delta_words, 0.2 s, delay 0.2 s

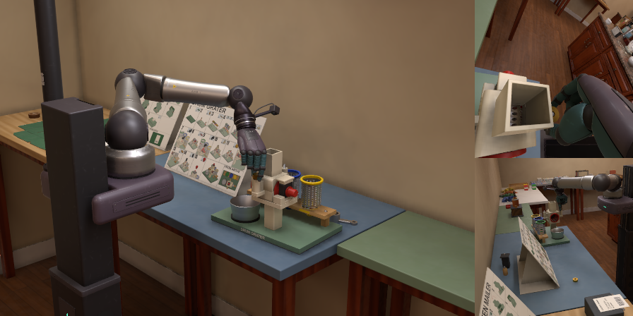R 58 668 1798, 0 100 -1, 30 -1 -95, 12, tips 12 28 124, 16 65 126, 7 45 62, -10 43 56, -22 42 51. Base. Camera 1759, 0 32 95, 100 0 0

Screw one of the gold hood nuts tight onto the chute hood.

R right 0 tipaway 0 open 18t503488501i499512500m500499506r500499505l500499504 B500500500
